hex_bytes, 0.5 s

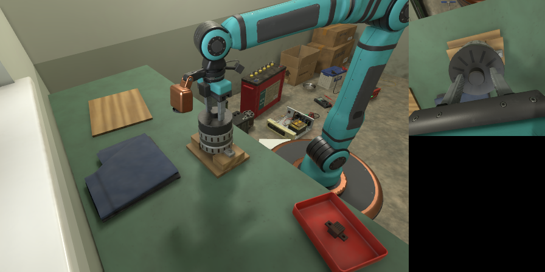R 8 404 600, 0 100 0, 59 0 -81, 54. Base. Camera 1391, -4 64 77, 100 7 0

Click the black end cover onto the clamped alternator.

8067FE52C80080080074E800800800
